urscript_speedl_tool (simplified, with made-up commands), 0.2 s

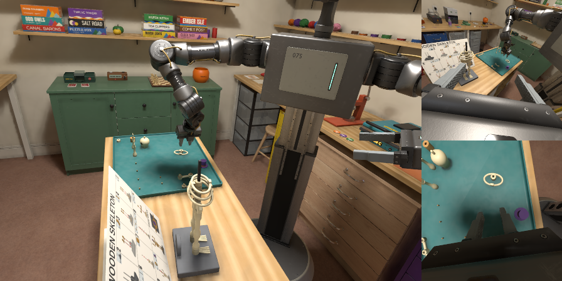R -80 585 1103, -17 88 43, 93 0 37, 35. L 384 259 539, -80 28 54, 56 0 83, 110. Base. Camera 726, 3 45 89, 100 -8 0

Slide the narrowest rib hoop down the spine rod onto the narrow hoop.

right: speedl(in_tool([0.144, 0.028, 0.184, -0.29, 0.01, 0.53]), a=5)
right: rq_move(173)
left: speedl(in_tool([0.000, 0.000, 0.000, 0.00, 0.00, 0.00]), a=5)
left: rq_move(0)
set_base([0.000, 0.000, 0.00])
